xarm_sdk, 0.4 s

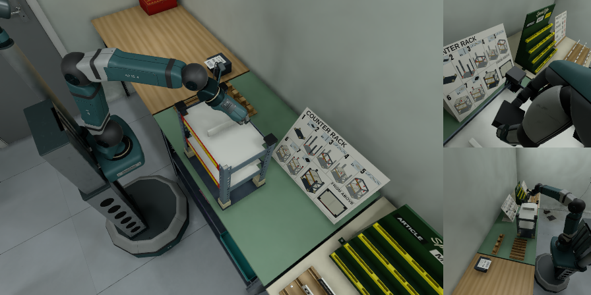R 465 -352 1229, 40 18 -90, 21 -97 -9, 19, tips 15 22 124, 15 67 125, 7 45 63. Base. Camera 89 -775 1908, 31 44 -84, 82 -58 0
arm.set_servo_cartesian([465.1, -352.0, 1229.1, -174.0, -25.5, 9.8])
arm.set_gripper_position(166)
arm.move_thumb(15.5, 22.5, 124.4)
arm.move_index(14.6, 67.5, 125.3)
arm.move_middle(6.8, 45.0, 62.6)
base.move(0.0, 0.0, 0.0)

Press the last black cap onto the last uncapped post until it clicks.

arm.set_servo_cartesian([364.2, -430.5, 1228.4, -174.8, -24.3, -1.8])
arm.set_gripper_position(34)
arm.move_thumb(16.5, 41.0, 120.1)
arm.move_index(17.5, 49.5, 120.2)
arm.move_middle(6.9, 44.3, 62.7)
